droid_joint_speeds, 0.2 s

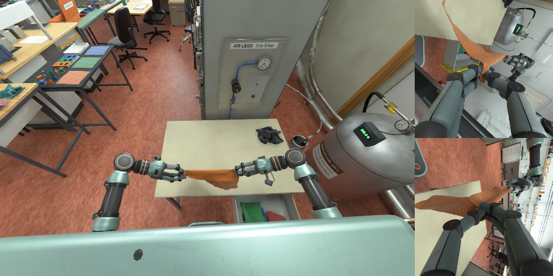R joints -12 27 106 88 -85 -80, 353 -151 1056, -1 88 -47, 8 47 88, 0, tips 0 -6 147, 12 0 146, -12 6 149. L joints -9 14 107 76 -93 118, 358 93 1056, -5 -88 -47, 32 -46 83, 0, tips 0 4 145, 12 -1 147, -12 -2 147. Torso joints 916. Base. Head -3 55. Camera 124 -4 1666, 57 -3 -82, -5 -100 0

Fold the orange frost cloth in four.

[0.00, 0.02, 0.00, 0.02, 0.01, -0.01, 1.00, 0.000, 0.000, 0.000, 0.000, 0.000, 0.000, 0.000, 0.000, 0.000, 0.00, 0.00, 0.00, 0.00, 0.00, 0.00, 1.00, 0.000, 0.000, 0.000, 0.000, 0.000, 0.000, 0.000, 0.000, 0.000, 0.000, 0.000, 0.000, 0.00, 0.00, 0.00]
